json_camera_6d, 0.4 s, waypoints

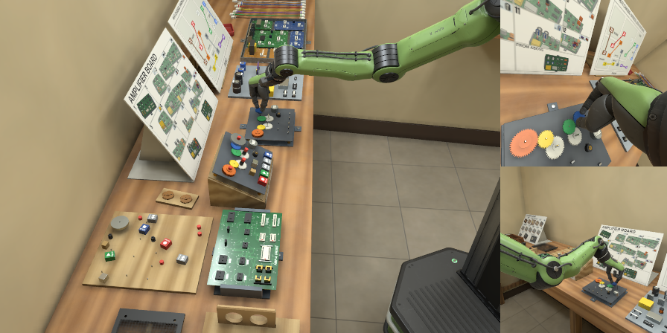R 30 -191 1525, 2 77 64, -60 -50 62, 2, tips 15 34 124, 16 58 125, 6 45 63, -10 43 55. Base. Camera 894, -2 -77 -64
{"arm": {"position": [0.030, -0.191, 1.525], "rotation": [-0.799, 0.400, -0.449, -0.601, -0.501, 0.623], "gripper": 0.002, "thumb": [0.015, 0.034, 0.124], "index": [0.016, 0.058, 0.125], "middle": [0.006, 0.045, 0.063], "ring": [-0.010, 0.043, 0.055]}, "base": [0.000, 0.000, 0.000]}

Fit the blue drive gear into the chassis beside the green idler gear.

{"arm": {"position": [0.030, -0.188, 1.528], "rotation": [-0.793, 0.404, -0.455, -0.608, -0.497, 0.619], "gripper": 0.000, "thumb": [0.016, 0.048, 0.120], "index": [0.018, 0.045, 0.120], "middle": [0.006, 0.045, 0.063], "ring": [-0.010, 0.042, 0.056]}, "base": [0.000, 0.000, 0.000]}
